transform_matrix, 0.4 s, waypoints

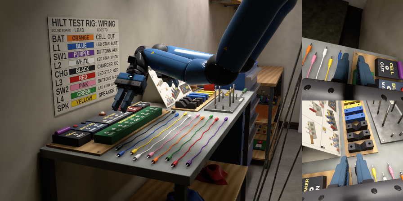R 558 -276 992, 0 -74 -67, -100 0 0, 20. L 558 214 992, 5 74 -67, 100 0 8, 20. Base. Camera 43 1092 1236, 41 -89 -22, -91 -42 -1
right matrix: 0.005 -1.000 0.003 0.558 -0.672 -0.005 -0.740 -0.276 0.740 0.002 -0.672 0.992; gripper: 0.020
left matrix: -0.058 0.997 0.052 0.558 0.672 0.000 0.740 0.214 0.738 0.078 -0.670 0.992; gripper: 0.020
base: 0.000 0.000 0.000

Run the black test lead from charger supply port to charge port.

right matrix: 0.005 -1.000 0.004 0.556 -0.673 -0.006 -0.739 -0.275 0.739 0.001 -0.674 0.891
left matrix: -0.002 1.000 0.009 0.556 0.672 -0.005 0.741 0.215 0.741 0.007 -0.672 0.890
